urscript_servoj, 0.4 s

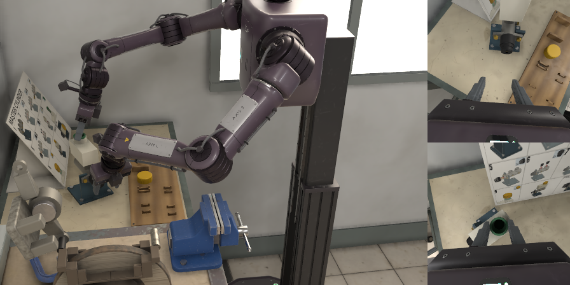R joints 64 30 -69 69 -71 -34 -60, 635 -180 1006, 33 -2 -94, -6 -100 0, 38. L joints 45 27 -62 77 -56 -23 50, 546 28 930, 21 -42 -88, -89 -46 0, 56. Torso joints 893. Base. Camera 422 1439 1880, -12 -86 -49, -99 13 2
servoj([1.1254, 0.5288, -1.2060, 1.2115, -1.2327, -0.5947, -1.0556]) # right
rq_move(166) # right
servoj([0.7940, 0.4728, -1.0839, 1.3432, -0.9717, -0.4039, 0.8782]) # left
rq_move(126) # left
set_torso([0.893])
set_base([0.000, 0.000, 0.0000])

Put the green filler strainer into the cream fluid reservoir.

servoj([1.1240, 0.5294, -1.2068, 1.2106, -1.2296, -0.5940, -1.0575]) # right
rq_move(122) # right
set_base([0.000, 0.000, -0.0004])
